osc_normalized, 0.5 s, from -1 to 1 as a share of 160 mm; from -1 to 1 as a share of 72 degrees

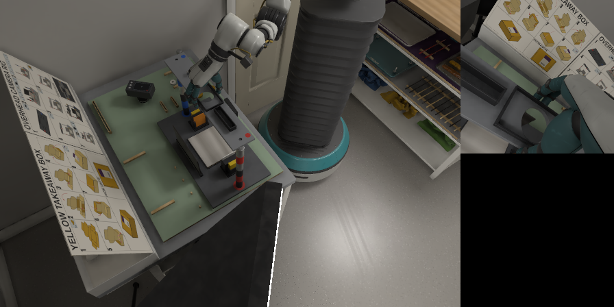R 622 -393 1120, 0 -1 -100, 72 -70 1, 71, tips 15 4 125, 24 89 126, 6 89 125, -10 43 55, -22 42 50. Base. Camera 1307 -155 1948, -51 -12 -85, -22 98 -1

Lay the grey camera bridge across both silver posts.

[-0.001, -0.002, -0.067, -0.004, -0.004, -0.007, -0.16, 0.000, 0.000, 0.000, 0.000, 0.000, 0.000, 0.000, 0.000, 0.000, 0.000, 0.000, 0.000, 0.000, 0.000, 0.000, 0.000, 0.000, 0.000]
